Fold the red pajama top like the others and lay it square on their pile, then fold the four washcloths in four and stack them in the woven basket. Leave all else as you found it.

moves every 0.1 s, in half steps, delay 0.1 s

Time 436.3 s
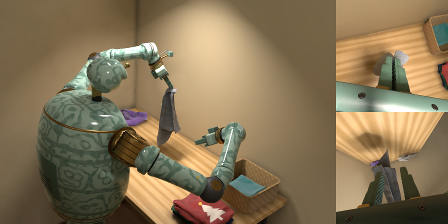C526 R547706595443555561425495434030e548702501 L513665656555583511519500402003e419644673

R485498510511494505500 L509476474500512500500
R490498510509494503500 L505480479500510500500
R493498505 L502490489500508500500
hold
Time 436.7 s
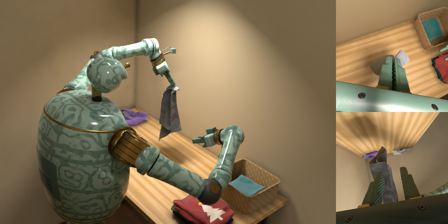C526 R544706598438547563429500430030e547706503 L515660651556583505509500400003e422642672

hold
hold
hold
hold
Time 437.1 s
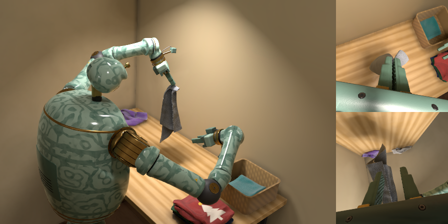C526 R544706598437547563429500429030e547706503 L516660650556583504508500400003e423642672

hold
hold
hold
hold
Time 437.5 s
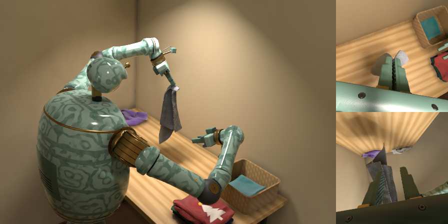C526 R544706598438547563429500429030e547706503 L516660650556583504508500400003e423642672

hold
hold
L499498498
hold
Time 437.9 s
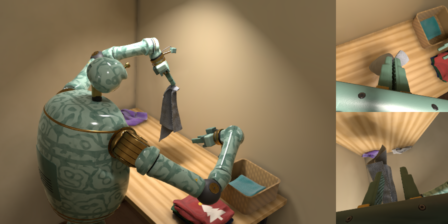C526 R544706598438547563429500429030e547706503 L516660650556583504508500400003e423642672

hold
hold
hold
hold
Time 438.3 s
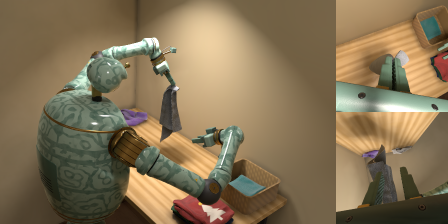C526 R544706598438547563429500429030e547706503 L516660650556583504508500400003e423642672

hold
hold
hold
hold
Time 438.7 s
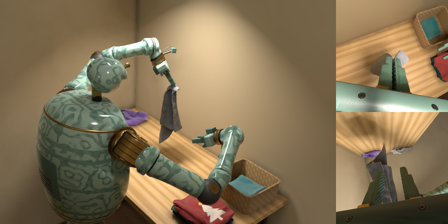C526 R544706598438547563429500429030e547706503 L516660650556583504508500400003e423642672

hold
hold
hold
hold
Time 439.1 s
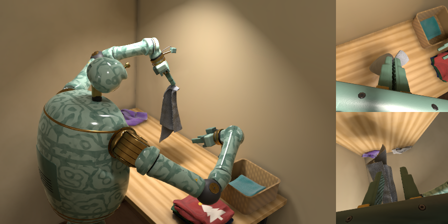C526 R544706598438547563429500429030e547706503 L516660650556583504508500400003e423642672

hold
hold
hold
hold
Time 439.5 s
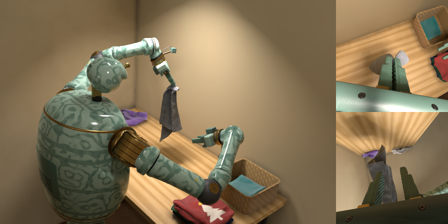C526 R544706598438547563429500429030e547706503 L516660650556583504508500400003e423642672

hold
hold
hold
hold
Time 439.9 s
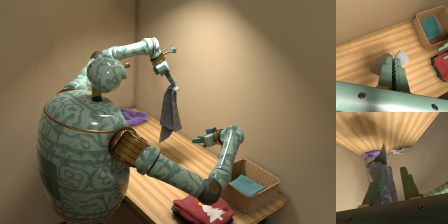C526 R544706598438547563429500429030e547706503 L516660650556583504508500400003e423642672

hold
hold
hold
hold
